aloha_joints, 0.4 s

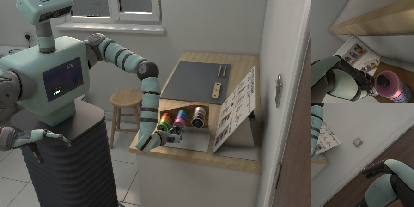R joints 9 137 -29 127 -113 -39 -121, 397 -304 339, 35 36 -87, 61 61 50, 81, tips 13 -10 103, 18 89 104, 3 90 105. L joints 90 16 -125 72 122 -142 103, 470 245 118, -34 94 3, -87 -33 37, 0, tips 13 -34 105, 18 -42 106, 3 -43 105. Torso joints 291. Base. Camera 1035 -660 875, -52 69 -51, 82 58 -5
[1.572, 0.282, -2.188, 1.254, 2.132, -2.477, 1.795, 0.00, 0.013, -0.034, 0.105, 0.018, -0.042, 0.106, 0.003, -0.043, 0.105, 0.149, 2.397, -0.515, 2.214, -1.967, -0.679, -2.119, 1.00, 0.013, -0.010, 0.103, 0.018, 0.089, 0.104, 0.003, 0.090, 0.105, 0.291, 0.000, 0.000, 0.000]

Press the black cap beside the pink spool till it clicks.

[1.503, 0.267, -2.210, 1.212, 2.070, -2.456, 1.783, 0.00, 0.013, -0.038, 0.103, 0.017, -0.039, 0.104, 0.004, -0.042, 0.105, 0.149, 2.398, -0.515, 2.215, -1.967, -0.679, -2.119, 1.00, 0.013, -0.010, 0.103, 0.018, 0.089, 0.104, 0.003, 0.090, 0.105, 0.291, 0.000, 0.000, 0.000]
